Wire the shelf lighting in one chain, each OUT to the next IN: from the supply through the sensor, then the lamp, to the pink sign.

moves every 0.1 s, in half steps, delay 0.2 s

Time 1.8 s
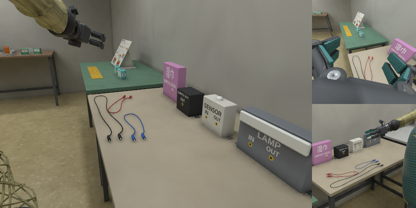C521 R430519471504527596597521490112e433472300

hold
B503500494
B511500480
B522499462
B530499448
R505502497 B533498442
R500500498 B532498442
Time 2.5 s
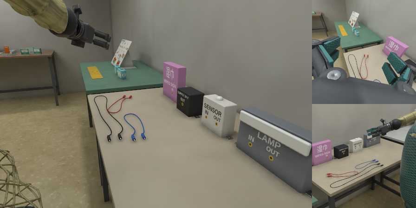C521 R440519463512527596596521482112e430472294

B528499452
B520499467
R500500506 B509500484
R496498506
hold
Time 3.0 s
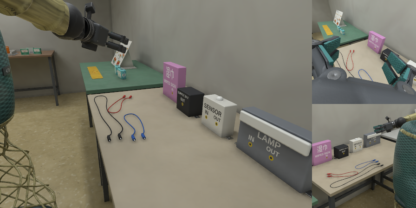C521 R459519443527527592592522466112e418472277

hold
hold
hold
hold
hold
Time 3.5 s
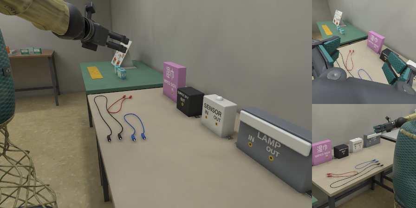C521 R458519444528527592592522466112e418472277

hold
hold
R509502530498500500500
R519504559492500500500
R523510569482502499500
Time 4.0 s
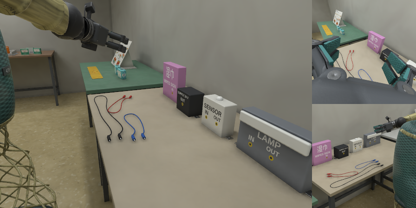C521 R458519444528527592592521466112e418472277

R515512563472502497500e529378605
R509510554466502494500e513362617
R504510544466500492500e494362620
R502510538467498488500e474364621
R499512532467496486500e460366628
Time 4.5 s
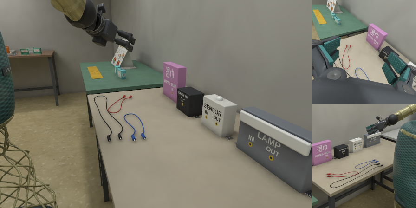C521 R463522460529545584592511462112e428448301

R497510530467494486500
R495510530467490486500
R495512528467488486500
R495512526467488484500
R493514524465484482500
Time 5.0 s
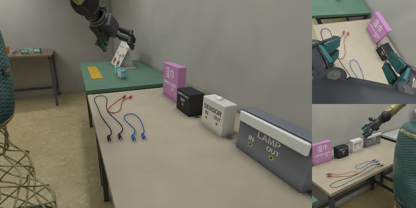C521 R463525468531565569594488468112e418415336

R491514526463480482500
R491516528463478482500
R491518530461474480500
R491520530459468480497e419482652
R492522534459464480500e431496639
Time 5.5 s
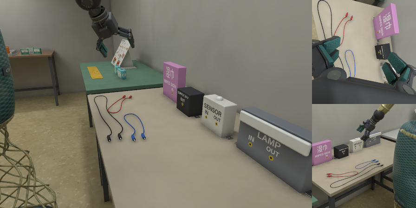C521 R461529475533580551594466493112e396395377

R494524536461460480494e446508624
R496528540465454482500
R496530544471450483495
R498530544477448481500
R500532546481446481495
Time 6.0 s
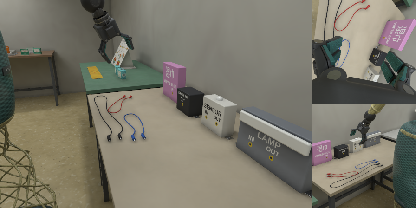C521 R460536484532589533580456541103e381395411

R500532548483446481500
R502534548485446479495
R502534548485446479500
R500530542487452483500
R499516524492472490500e526512507
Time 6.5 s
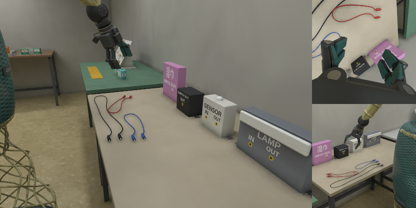C521 R460545497532589533539456581091e387401422

Re516504491
hold
Re515502487
hold
Re519502485
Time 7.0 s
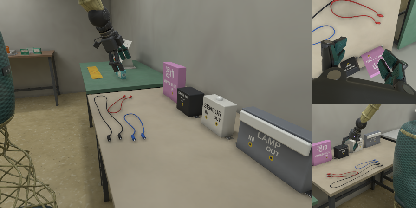C521 R460548501532588534521458588091e393404424

R500500500
Re519502483
Re521502481
Re523502479
Re523504479
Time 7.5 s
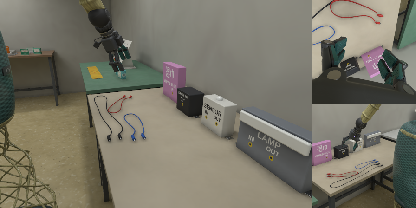C521 R460548501532588534521458588091e397404420

Re525504477
Re529506473
R500500500500500500495e535508470
R501510514496484494500e543518482
R503526532489462485494e540526510
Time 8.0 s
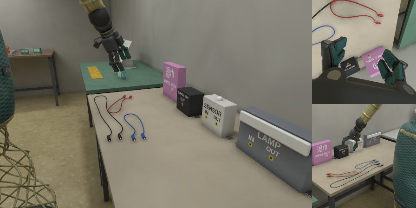C521 R460548501532588534521458588090e404405414

R500538544485448481500e533532532
R500538548483446479497e526532539
R500536544483446477500e522530541
R500536540485446477500e522532539
R500538540483446479500e537538526
